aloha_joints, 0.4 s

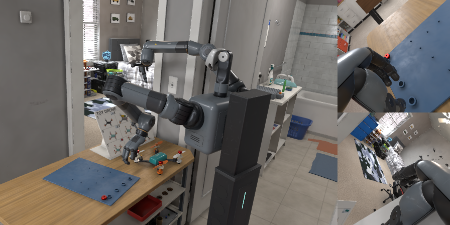R joints 142 21 -134 58 -75 70 -110, 685 -26 470, 24 -36 -90, 86 -36 37, 96, tips 17 -13 122, 29 106 123, 6 107 125, -18 107 121. L joints 100 74 -123 125 -98 87 -6, 344 288 118, 2 0 -100, 28 -96 0, 34, tips 17 -22 123, 26 -72 125, 6 -72 124, -13 -40 67. Torso joints 635. Base. Camera -718 1024 828, 70 -64 -32, -65 -75 8
[1.751, 1.289, -2.154, 2.179, -1.713, 1.520, -0.112, 0.35, 0.017, -0.022, 0.123, 0.026, -0.072, 0.125, 0.006, -0.072, 0.124, -0.013, -0.040, 0.067, 2.470, 0.373, -2.331, 1.018, -1.317, 1.227, -1.919, 1.00, 0.017, -0.013, 0.122, 0.029, 0.106, 0.123, 0.006, 0.107, 0.125, -0.018, 0.107, 0.121, 0.635, 0.000, 0.000, 0.000]

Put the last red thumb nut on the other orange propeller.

[1.584, 1.667, -2.159, 2.146, -1.780, 1.511, -0.132, 0.35, 0.017, -0.021, 0.123, 0.026, -0.072, 0.125, 0.006, -0.072, 0.124, -0.013, -0.040, 0.067, 2.469, 0.373, -2.332, 1.019, -1.318, 1.226, -1.918, 1.00, 0.017, -0.013, 0.122, 0.029, 0.106, 0.124, 0.006, 0.107, 0.125, -0.018, 0.107, 0.121, 0.635, 0.000, 0.000, 0.000]
